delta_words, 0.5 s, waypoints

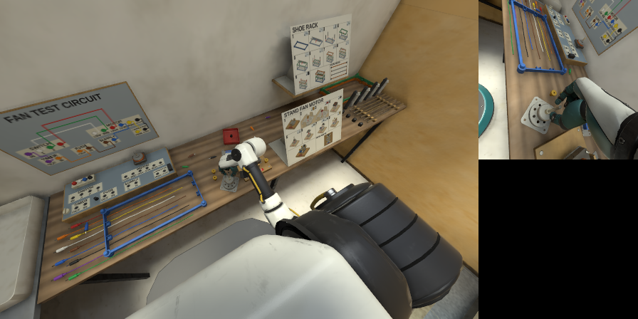R -51 653 375, 1 100 -1, -98 1 19, 10, tips 15 29 124, 15 64 126, 6 44 75, -10 40 66, -21 40 60. Base. Head -29 55. Camera 1553, 0 82 57, 100 0 0

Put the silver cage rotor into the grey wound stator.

R right 0 close 10t500509500i502488500m500500500r500500500l500500500 B500500500
